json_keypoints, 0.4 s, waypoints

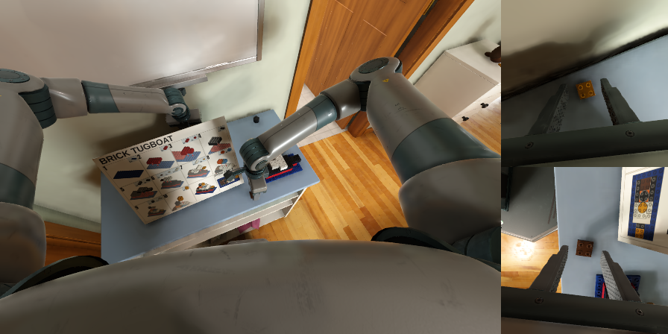R 388 -41 49, 0 0 -100, 99 17 0, 56. L 712 219 49, 31 2 -95, 6 -100 0, 56. Base. Head -5 61. Camera 122 -5 720, 49 -4 -87, -9 -100 0
{"right": {"points": [388.1, -41.4, 169.1, 350.0, -47.8, 49.2, 425.2, -34.9, 48.9]}, "left": {"points": [675.2, 216.4, 163.4, 714.8, 180.7, 49.4, 709.9, 256.8, 49.4]}, "base": [0.0, 0.0, 0.000], "head": [-0.086, 1.058]}

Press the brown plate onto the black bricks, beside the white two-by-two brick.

{"right": {"points": [387.8, -42.2, 136.9, 349.6, -48.7, 17.1, 424.9, -35.8, 16.8]}, "left": {"points": [675.4, 216.5, 163.4, 715.0, 180.8, 49.3, 710.1, 257.0, 49.3]}}
